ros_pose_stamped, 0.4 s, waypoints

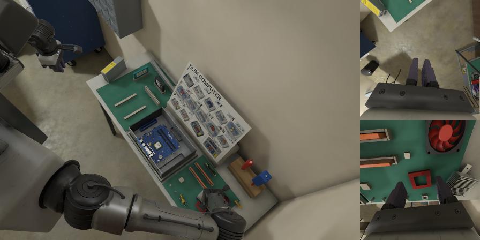R 290 -543 47, 0 0 -100, -31 -95 0, 66. L 390 230 434, 0 0 -100, -91 -41 0, 12. Base. Camera 48 -431 1254, 42 15 -90, 48 -88 8
right_pose: {position: {x: 0.2901, y: -0.5435, z: 0.0469}, orientation: {x: 0.988, y: -0.157, z: -0.001, w: 0.000}}
right_gripper: {position: 0.0663}
left_pose: {position: {x: 0.3902, y: 0.2303, z: 0.4337}, orientation: {x: 0.840, y: -0.543, z: 0.001, w: 0.002}}
left_gripper: {position: 0.0119}
base: {forward: 0.0000, left: 0.0000, turn_left: 0.000}

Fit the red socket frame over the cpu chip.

right_pose: {position: {x: 0.2809, y: -0.5406, z: 0.0124}, orientation: {x: 0.988, y: -0.157, z: -0.002, w: 0.000}}
left_pose: {position: {x: 0.3901, y: 0.2307, z: 0.4338}, orientation: {x: 0.840, y: -0.542, z: 0.001, w: 0.002}}
